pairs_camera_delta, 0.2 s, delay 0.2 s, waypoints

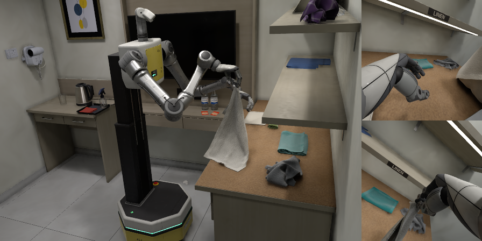R 317 -199 1765, 44 88 18, 82 -31 -48, 0, tips 18 45 132, 26 53 135, 7 48 134, -11 51 131. L 412 -80 2100, -22 88 -43, -90 -1 44, 43, tips 14 -21 134, 24 -80 135, 6 -80 135, -11 -81 132. Base. Camera 887, -7 -93 -36

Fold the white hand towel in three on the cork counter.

R: position x=-2 y=-55 z=-6 rotation rx=-2.0 ry=-0.7 rz=-5.4 thumb thumb_x=+2 thumb_y=+25 thumb_z=-12 index index_x=-7 index_y=-19 index_z=-10 middle middle_x=-1 middle_y=-6 middle_z=-4 ring ring_x=+0 ring_y=+1 ring_z=+0 | L: position x=-3 y=+2 z=+3 rotation rx=-3.9 ry=-3.8 rz=+0.3 grip=-1 thumb thumb_x=+0 thumb_y=+0 thumb_z=+0 index index_x=+0 index_y=+0 index_z=+0 middle middle_x=+0 middle_y=+0 middle_z=+0 | base forward=+1 left=+0 turn_left=+0.0
